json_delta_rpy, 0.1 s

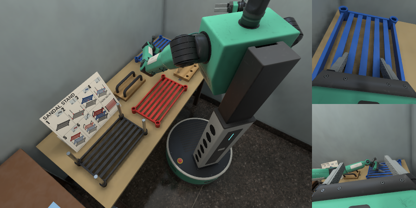R 517 -140 500, 50 86 -15, 82 -52 -24, 110. L 776 166 32, 50 -58 -65, -76 -65 -1, 84. Base. Camera -499 523 1074, 56 -15 -82, -25 -97 0

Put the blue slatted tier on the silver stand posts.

{"left": {"position": {"x": -0.5, "y": -0.3, "z": 8.5}, "grip": 0.67}}
